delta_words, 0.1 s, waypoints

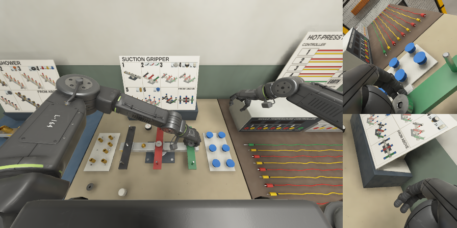R 327 429 380, 0 100 -1, -64 0 76, 40, tips 13 13 105, 20 65 106, 5 65 105, -9 34 55, -18 33 50. L 93 533 224, -2 100 0, -100 -2 -2, 23, tips 11 -23 104, 19 -58 105, 5 -59 105, -8 -34 51, -18 -33 46. Base. Head 0 52. Camera 650, 0 79 61, 100 0 0

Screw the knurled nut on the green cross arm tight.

R near 1 tipaway 0t500500500i500500500m500500500r500500500l500500500 L away 3 cw 35 tipright 1 close 14t502489497i500504499m500506498r500500497l500500498 B500500500 E501499
